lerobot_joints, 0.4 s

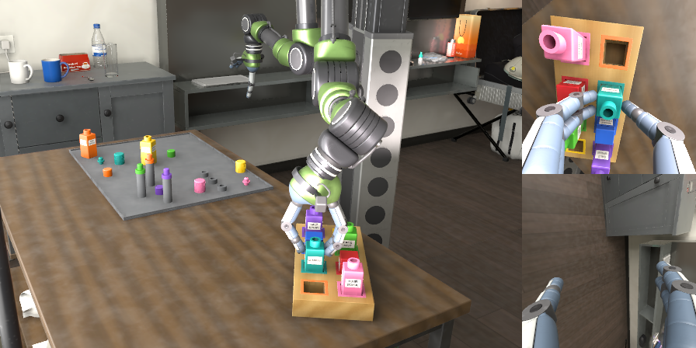R joints 66 -17 125 0 -109 0, 225 -539 121, 26 -58 -77, 31 -71 63, 126, tips 0 -75 146, 12 74 147, -12 74 147. L joints 82 22 75 38 -97 92, 209 726 81, -4 1 -100, 98 -18 -5, 34, tips 0 26 146, 12 -25 148, -12 -25 147. Torso joints 677. Base. Camera 431 1627 574, -12 -92 -36, -99 12 2
{"right_j1.pos": 65.8, "right_j2.pos": -17.1, "right_j3.pos": 124.9, "right_j4.pos": 0.2, "right_j5.pos": -108.5, "right_j6.pos": 0.2, "right_grip.pos": 100, "right_thumb_x.pos": 0.0, "right_thumb_y.pos": -74.8, "right_thumb_z.pos": 145.6, "right_index_x.pos": 11.5, "right_index_y.pos": 73.6, "right_index_z.pos": 146.7, "right_middle_x.pos": -11.5, "right_middle_y.pos": 73.6, "right_middle_z.pos": 146.7, "left_j1.pos": 82.4, "left_j2.pos": 21.8, "left_j3.pos": 75.0, "left_j4.pos": 37.7, "left_j5.pos": -96.8, "left_j6.pos": 91.9, "left_grip.pos": 27, "left_thumb_x.pos": 0.0, "left_thumb_y.pos": 25.6, "left_thumb_z.pos": 145.9, "left_index_x.pos": 11.5, "left_index_y.pos": -24.8, "left_index_z.pos": 147.5, "left_middle_x.pos": -11.5, "left_middle_y.pos": -25.3, "left_middle_z.pos": 147.1, "t1.pos": 676.6, "forward.pos": 0.0, "left.pos": 0.0, "turn_left.pos": 0.0}

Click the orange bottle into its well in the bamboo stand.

{"right_j1.pos": 65.8, "right_j2.pos": -17.1, "right_j3.pos": 124.9, "right_j4.pos": 0.2, "right_j5.pos": -108.5, "right_j6.pos": 0.2, "right_grip.pos": 100, "right_thumb_x.pos": 0.0, "right_thumb_y.pos": -74.8, "right_thumb_z.pos": 145.6, "right_index_x.pos": 11.5, "right_index_y.pos": 73.6, "right_index_z.pos": 146.8, "right_middle_x.pos": -11.5, "right_middle_y.pos": 73.6, "right_middle_z.pos": 146.8, "left_j1.pos": 80.8, "left_j2.pos": 20.2, "left_j3.pos": 85.2, "left_j4.pos": 38.6, "left_j5.pos": -103.3, "left_j6.pos": 97.8, "left_grip.pos": 37, "left_thumb_x.pos": 0.0, "left_thumb_y.pos": 32.6, "left_thumb_z.pos": 145.9, "left_index_x.pos": 11.5, "left_index_y.pos": -31.8, "left_index_z.pos": 146.6, "left_middle_x.pos": -11.5, "left_middle_y.pos": -31.3, "left_middle_z.pos": 147.0, "t1.pos": 676.5, "forward.pos": -0.1, "left.pos": 0.0, "turn_left.pos": 0.0}
